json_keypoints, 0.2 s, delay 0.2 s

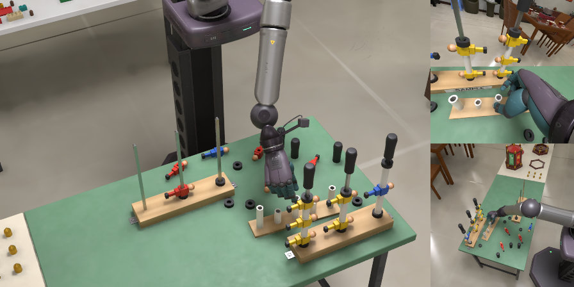R 710 -37 107, 19 34 -92, 87 -50 0, 19, tips 15 23 124, 15 71 125, 6 43 74, -10 40 66, -22 39 59. Base. Camera 1781 -709 1464, -68 28 -68, 41 91 -4
{"arm": {"points": [686.9, -77.3, 217.2, 693.1, -27.1, 106.6, 727.2, -46.8, 106.6], "thumb": [15.1, 22.7, 124.0], "index": [14.8, 70.8, 125.1], "middle": [6.5, 43.4, 74.1], "ring": [-10.1, 40.2, 65.7], "little": [-21.6, 38.8, 59.2]}, "base": [0.0, 0.0, 0.000]}

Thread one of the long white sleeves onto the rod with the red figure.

{"arm": {"points": [687.6, -77.7, 171.9, 696.7, -29.2, 61.2, 725.3, -45.7, 61.3], "thumb": [15.1, 27.7, 124.0], "index": [14.8, 66.8, 125.1], "middle": [6.4, 43.4, 74.2], "ring": [-10.1, 40.3, 65.9], "little": [-21.5, 39.6, 58.4]}, "base": [0.1, -0.1, 0.000]}
